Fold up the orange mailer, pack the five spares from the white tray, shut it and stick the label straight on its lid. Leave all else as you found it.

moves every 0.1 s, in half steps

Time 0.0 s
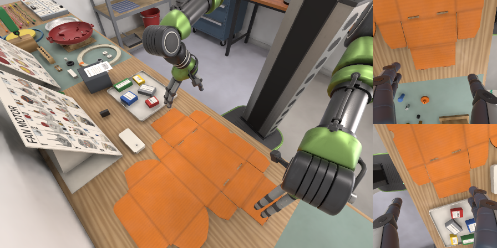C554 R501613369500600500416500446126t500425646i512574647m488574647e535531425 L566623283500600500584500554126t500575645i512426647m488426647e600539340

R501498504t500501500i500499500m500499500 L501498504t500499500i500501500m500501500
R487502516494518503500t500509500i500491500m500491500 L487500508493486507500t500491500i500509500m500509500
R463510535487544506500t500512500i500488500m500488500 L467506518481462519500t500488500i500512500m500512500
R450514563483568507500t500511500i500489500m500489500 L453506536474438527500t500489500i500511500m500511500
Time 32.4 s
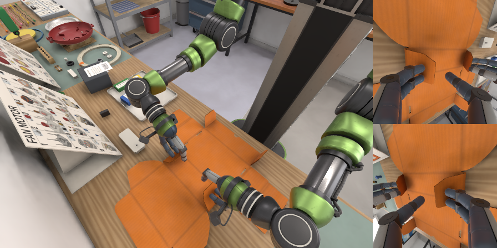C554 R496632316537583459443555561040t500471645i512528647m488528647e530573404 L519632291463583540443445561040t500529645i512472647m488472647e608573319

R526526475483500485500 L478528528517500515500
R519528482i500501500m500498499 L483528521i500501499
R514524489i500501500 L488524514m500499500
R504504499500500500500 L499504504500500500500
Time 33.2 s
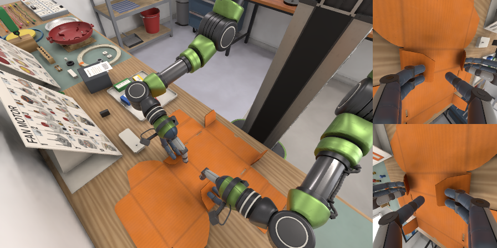C554 R496632316538583459444556561039t500471645i512527647m488527646e529572403 L519632291462583541444444561039t500529645i512473646m488473646e607572318

R462478551522500521500 L547478457478500479500
R481484566522500521500 L565486475478500479500
R504486584519500517500 L584486496481500483500
R518488606517500515500 L609486510483500485500m500501500
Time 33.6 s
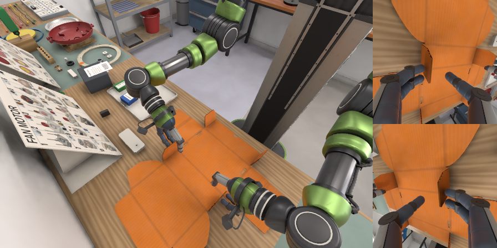C554 R493630326529590468439543566039t500471645i512528647m488527646e532575407 L529630287471590531439457567040t500529645i512472647m488472647e612575321

R519492625517500515500 L626490511483500485500
R508502629522500521500 L628502500478500479500
R498512620528500524500 L618512490473500474500
R494514584524500520500 L583514486478500477500
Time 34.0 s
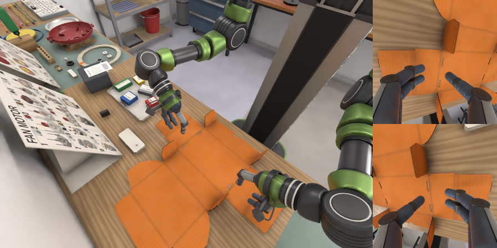C554 R494630345519596479435529570039t500471645i512528647m488527646e542580417 L548630286480596521435471571039t500529645i512472647m488472647e622580330

R494510548516500513500 L547510490
R497504521
hold
hold
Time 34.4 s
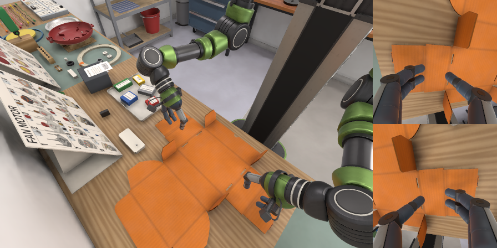C554 R493631350515597484434522572039t500471645i512528647m488527646e545581419 L552631285485597517434477572039t500529645i512472647m488472647e624581332

hold
L502498502
hold
Lt500502501i500497500m500497500
Lt500513504i500486503m500486503
Lt500526504i500470503m500475503
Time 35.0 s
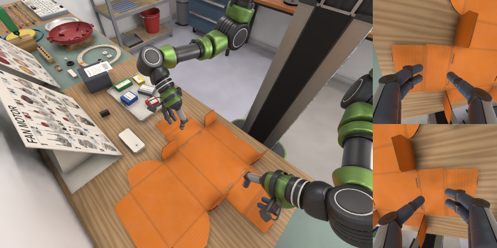C554 R493631350515597484434522572039t500471645i512528647m488527646e545581419 L552631285485597517434477572054t500536648i512465649m488465649e624581332

Lt500539500i500465501m500462500
Lt500531497i500468497m500466497
Lt500520496i500479496
Lt500510497i500489497
